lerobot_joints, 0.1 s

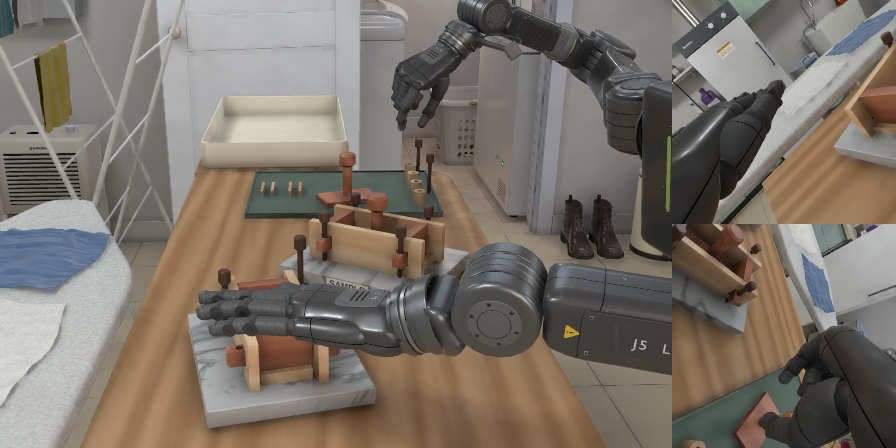R joints 88 115 -54 126 100 -67 -13, 332 -463 180, 17 -26 -95, 91 41 5, 18, tips 15 24 124, 15 71 126, 6 43 74, -10 40 66, -21 39 59. L joints 96 50 -87 83 97 -26 -9, 679 194 110, 39 -29 -87, -70 52 -49, 29, tips 55 -104 74, 26 -141 101, 4 -155 100, -17 -145 97, -40 -123 85. Torso joints 203. Base. Camera 806 837 506, -23 -91 -35, -97 25 0
{"right_j1.pos": 87.9, "right_j2.pos": 114.5, "right_j3.pos": -53.7, "right_j4.pos": 125.9, "right_j5.pos": 100.5, "right_j6.pos": -66.8, "right_j7.pos": -13.5, "right_grip.pos": 19, "right_thumb_x.pos": 15.0, "right_thumb_y.pos": 23.6, "right_thumb_z.pos": 124.3, "right_index_x.pos": 15.0, "right_index_y.pos": 70.7, "right_index_z.pos": 125.5, "right_middle_x.pos": 6.5, "right_middle_y.pos": 43.4, "right_middle_z.pos": 73.9, "right_ring_x.pos": -9.8, "right_ring_y.pos": 40.2, "right_ring_z.pos": 65.9, "right_little_x.pos": -21.2, "right_little_y.pos": 39.4, "right_little_z.pos": 59.2, "left_j1.pos": 95.9, "left_j2.pos": 50.4, "left_j3.pos": -86.6, "left_j4.pos": 83.0, "left_j5.pos": 96.6, "left_j6.pos": -26.0, "left_j7.pos": -8.8, "left_grip.pos": 30, "left_thumb_x.pos": 55.3, "left_thumb_y.pos": -103.9, "left_thumb_z.pos": 74.4, "left_index_x.pos": 26.1, "left_index_y.pos": -140.7, "left_index_z.pos": 100.5, "left_middle_x.pos": 4.1, "left_middle_y.pos": -155.5, "left_middle_z.pos": 99.9, "left_ring_x.pos": -17.4, "left_ring_y.pos": -145.1, "left_ring_z.pos": 97.0, "left_little_x.pos": -40.2, "left_little_y.pos": -122.7, "left_little_z.pos": 85.2, "t1.pos": 203.0, "forward.pos": 0.0, "left.pos": 0.0, "turn_left.pos": 0.0}

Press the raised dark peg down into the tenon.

{"right_j1.pos": 91.0, "right_j2.pos": 122.8, "right_j3.pos": -59.7, "right_j4.pos": 122.9, "right_j5.pos": 104.7, "right_j6.pos": -65.0, "right_j7.pos": -23.5, "right_grip.pos": 20, "right_thumb_x.pos": 15.2, "right_thumb_y.pos": 23.7, "right_thumb_z.pos": 124.3, "right_index_x.pos": 14.9, "right_index_y.pos": 70.4, "right_index_z.pos": 125.5, "right_middle_x.pos": 6.4, "right_middle_y.pos": 43.5, "right_middle_z.pos": 73.2, "right_ring_x.pos": -9.9, "right_ring_y.pos": 40.2, "right_ring_z.pos": 65.7, "right_little_x.pos": -21.7, "right_little_y.pos": 39.5, "right_little_z.pos": 59.1, "left_j1.pos": 96.0, "left_j2.pos": 50.4, "left_j3.pos": -86.6, "left_j4.pos": 83.1, "left_j5.pos": 96.5, "left_j6.pos": -26.0, "left_j7.pos": -8.6, "left_grip.pos": 31, "left_thumb_x.pos": 55.3, "left_thumb_y.pos": -103.8, "left_thumb_z.pos": 74.4, "left_index_x.pos": 26.4, "left_index_y.pos": -143.5, "left_index_z.pos": 96.9, "left_middle_x.pos": 4.0, "left_middle_y.pos": -155.5, "left_middle_z.pos": 99.8, "left_ring_x.pos": -17.3, "left_ring_y.pos": -145.1, "left_ring_z.pos": 97.1, "left_little_x.pos": -39.9, "left_little_y.pos": -122.3, "left_little_z.pos": 85.8, "t1.pos": 202.6, "forward.pos": 0.0, "left.pos": 0.0, "turn_left.pos": 0.0}
